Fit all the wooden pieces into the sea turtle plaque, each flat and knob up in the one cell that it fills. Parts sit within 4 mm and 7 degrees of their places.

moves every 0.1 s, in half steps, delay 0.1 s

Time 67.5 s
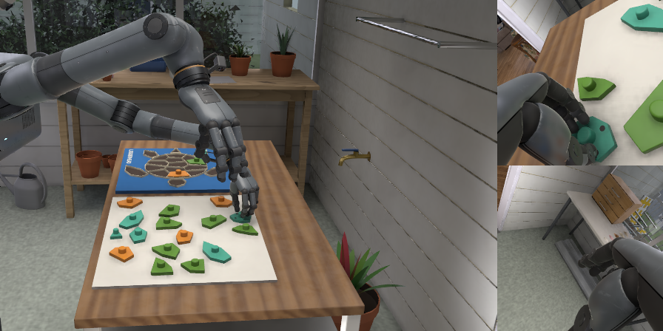C521 R491584473500600500562500421096t517487622i529606623m506607625r482607621e387562497 L504683633500600500440500580017t517471623i525436625m506437625r487460566e403623673

Lt500502500i500501500m500501500
Lt501495498i500503499m500503498r500500499
L494500500t501488495i499507497m500507496r500500497
L496490500t502482494i499509497m500509496
L496478500r500500497
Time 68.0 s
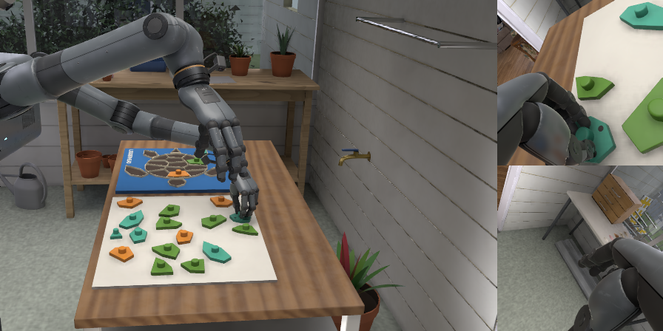C521 R491584473500600500562500421096t517487622i529606623m506607625r482607621e387562497 L504683632500600500440500580012t517469623i525439624m506441624r487460564e403623673

L494466500t502483495r500500497
L494462502i499509497r500500497
L496474502r500500497
hold
Lm500509496r500499497
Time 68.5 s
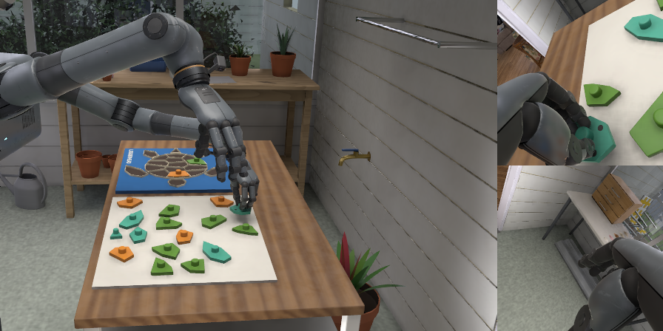C521 R491584473500600500562500421096t517487622i529606623m506607625r482607621e387562497 L504676633500600500440500580011t517468623i525439624m506441624r487460560e403621676

hold
L494496500502498500500
L488486507502490500500r500499499e500492508
L481476517500480500500
L474474530498470500500
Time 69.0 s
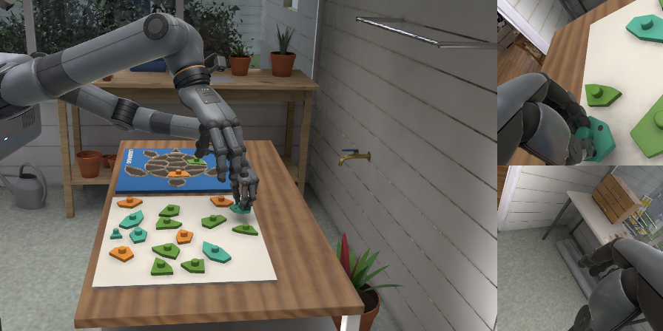C521 R491584473500600500562500421096t517487622i529606623m506607625r482607621e387562497 L503674633500600501436499577011t517468623i525439624m506441624r487458557e401621680

L466478536498466498500
L458486541500464498500
L457494543500464500500
L457500545500464500500
L457502545500464500500
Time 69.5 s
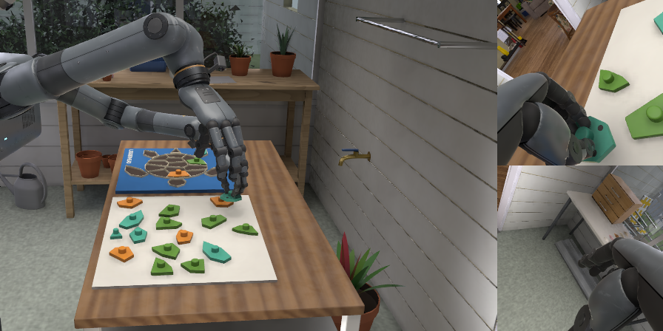C521 R491584473500600500562500421096t517487622i529606623m506607625r482607621e387562497 L493670644501600501415501553011t517468623i525439624m506441624r487458557e387626694

L459502545500462500500
L459502545500464500500
L457500545500464500500
L457500545500464500500
L459502545500464500500
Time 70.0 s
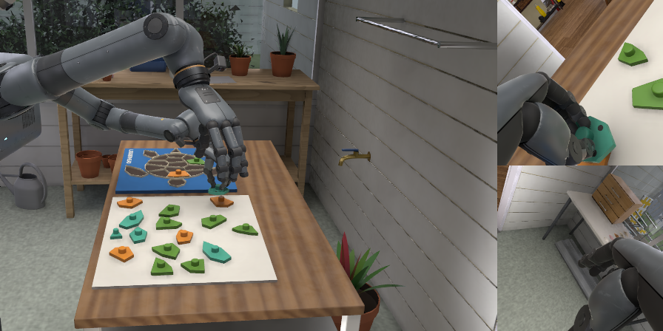C521 R491584473500600500562500421096t517487622i529606623m506607625r482607621e387562497 L482670656501600501402501521011t517468623i525439624m506441624r487458557e374630702

L459502545500464500500
L457502545500464500500
L457500543500464500500
L459500543500464500500
L459502545500464500500
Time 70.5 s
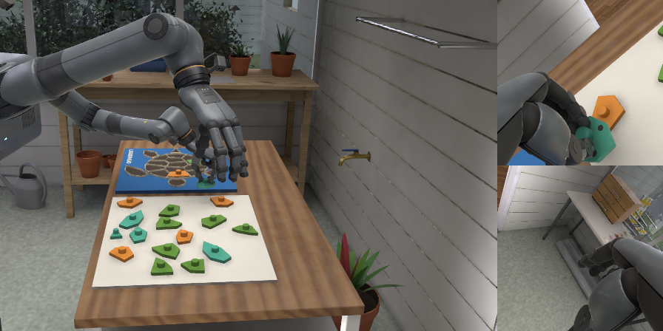C521 R491584473500600500562500421096t517487622i529606623m506607625r482607621e387562497 L472670667502600501401502490011t517468623i525439624m506441624r487458557e364633705

L457502545502464500500
L457500545502464500500
L459502543500464500500
L459502543500464500500
L457502545502464502500e486504499
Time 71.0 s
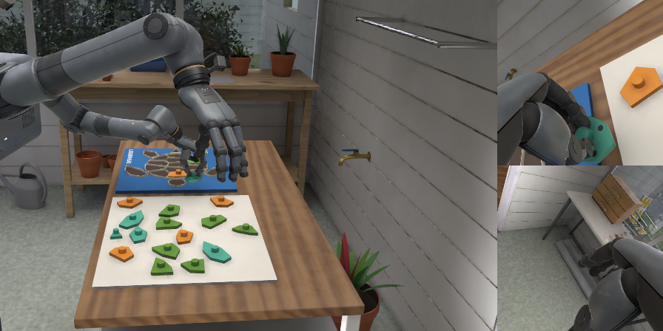C521 R491584473500600500562500421096t517487622i529606623m506607625r482607621e387562497 L461670678502600501410502457011t517468623i525439624m506441624r487458557e353636705

L457502545502464502500
L459506545500464500500
L459514543500466500500
L464520536502472500500
L472524528502480500500
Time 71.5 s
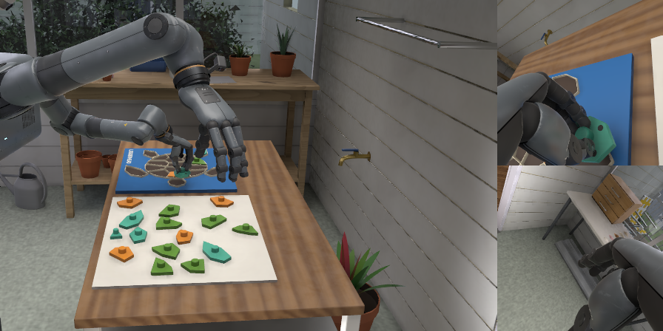C521 R491584473500600500562500421096t517487622i529606623m506607625r482607621e387562497 L448672692501600502431503427011t517468623i525439624m506441624r487458557e343638705

L481530519500488500500
L489530511
L494520502
L496508500
hold
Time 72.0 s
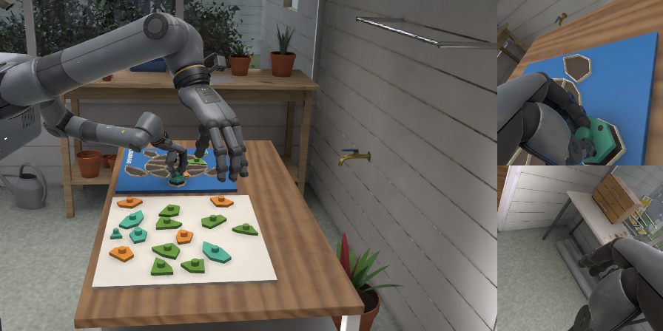C521 R491584473500600500562500421096t517487622i529606623m506607625r482607621e387562497 L445678695501600502437503422011t517468623i525439624m506441624r487458557e340639704

hold
Lt501484495r500499499
hold
hold
L500502498
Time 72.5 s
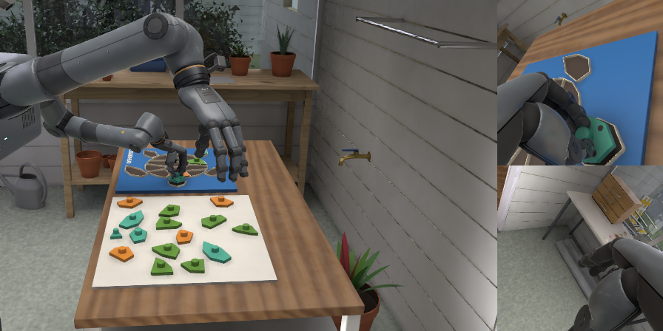C521 R491584473500600500562500421096t517487622i529606623m506607625r482607621e387562497 L445678695501600503437503423011t517468623i525439624m506441624r486457556e340639704

hold
hold
hold
L498506500
L498510500
L498512500
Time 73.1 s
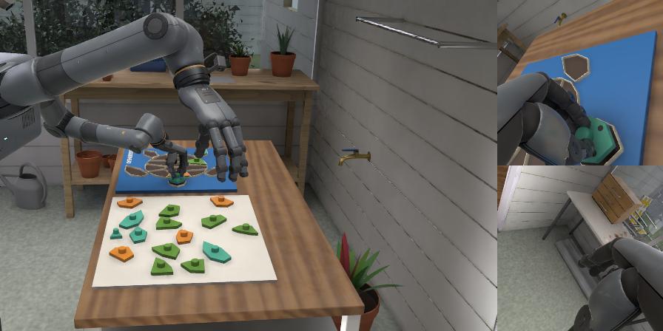C521 R491584473500600500562500421096t517487622i529606623m506607625r482607621e387562497 L446679695501600503437503423011t517468623i525439624m506441624r486457556e341639703

L498514500
L496514498
L496510498e514500499
L498506500e516498501
hold
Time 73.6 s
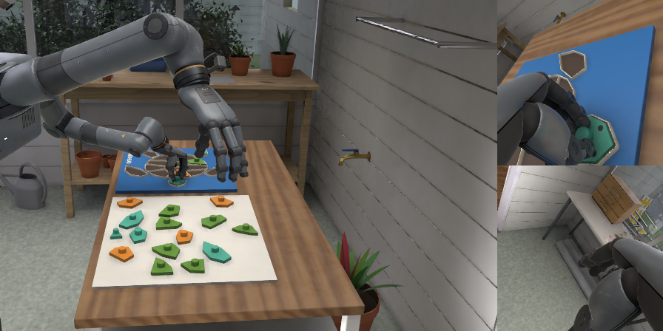C521 R491584473500600500562500421096t517487622i529606623m506607625r482607621e387562497 L446682695501600503437503423011t517468623i525439624m506441624r486457556e340639703

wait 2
Lt501492498i500505499m500504499
L498502500t501500500i500500501m500501500
Lt500501500i500499500m500499500
Lt500501500i500498500m500498500
L496502500t500502499i500498499m500498499
L496500500t500503500i500497500m500497500
L498488500t500509500i501492500m500490500r500501504
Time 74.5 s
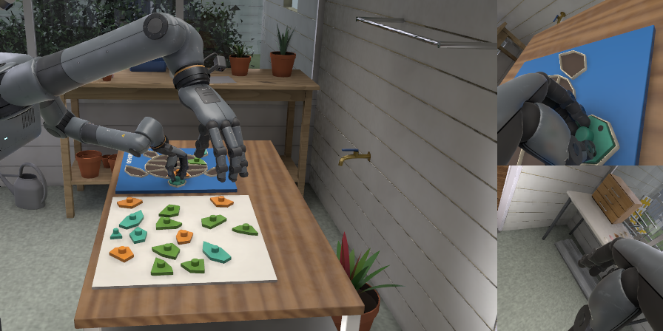C521 R491584473500600500562500421096t517487622i529606623m506607625r482607621e387562497 L445682695501600502437503423018t517471623i525436625m506437624r486457556e340639704

L498472498t500508501m500491500r500503506
L499464488500506500500t500505501r500503507
L502464474500512500500i500498500r500501506
L505468452500518500500r500500504
L506474434500524500500r500499503
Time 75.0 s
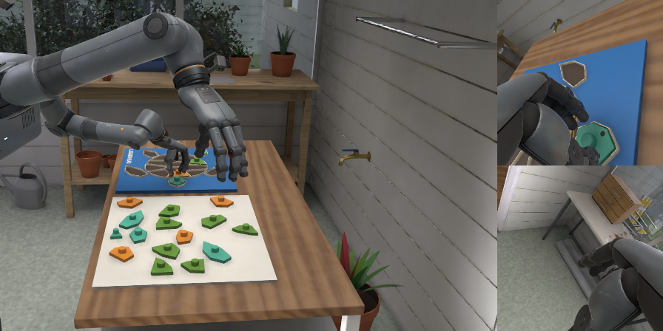C521 R491584473500600500562500421096t517487622i529606623m506607625r482607621e387562497 L446673689501600502431502428033t517478624i526429625m506429624r487460565e343638704

L507484417500528500500e540502494
L502494406500528502500r500500501e543506489
L498498400500528502500e543512481
L494500400498528500500e539514478
L488500401498528500500e537514478
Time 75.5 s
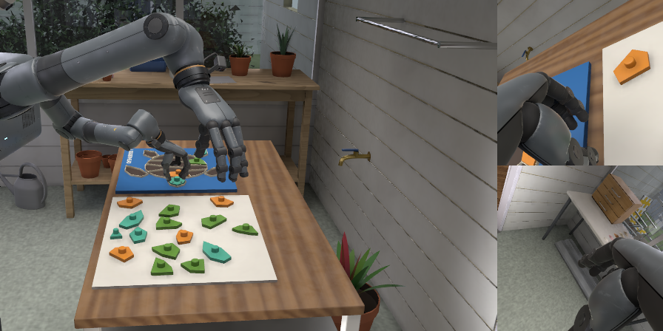C521 R491584473500600500562500421096t517487622i529606623m506607625r482607621e387562497 L448671664501600502414502449033t517478624i526429625m506429624r487460567e350640701

L482500401498528500500e537514476
L478500403498526500500e534514474
L474500405498526500500e532512472
L468500406498528502500
L462500408500528502500
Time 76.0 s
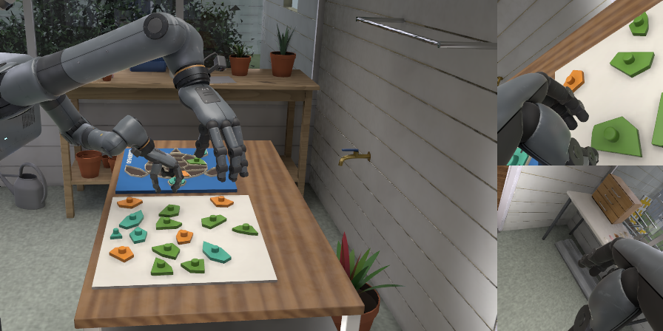C521 R491584473500600500562500421096t517487622i529606623m506607625r482607621e387562497 L442671637500600502404501472033t517478624i526429625m506429624r487460567e357643696

L456500411500528500500
L453500413498528500500
L449502415498526500500
L445502417500526500500e522510473
L439514422500528502500
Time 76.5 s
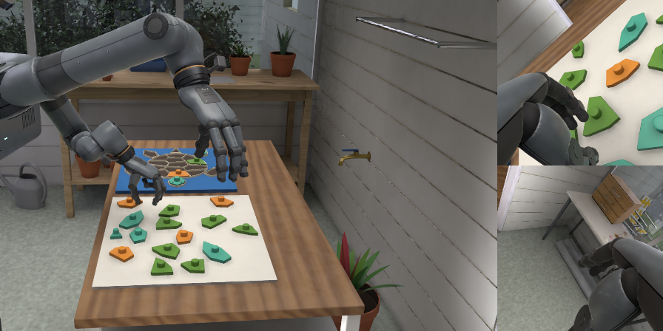C521 R491584473500600500562500421096t517487622i529606623m506607625r482607621e387562497 L429671613501600502400501498033t517478624i526429625m506429624r487460567e361647688

L437526426498526502500
L440530438498522502500
L445528449500518500500
L458526465500512500500
L473522478498506502500
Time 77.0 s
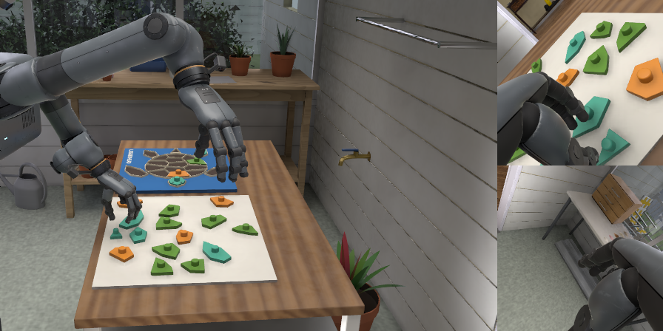C521 R491584473500600500562500421096t517487622i529606623m506607625r482607621e387562497 L416677597500600502401500516033t517478624i526429625m506429624r487460567e360650684

L485514489
hold
hold
hold
L500516500t500494500i499505500m500505500
L500530500
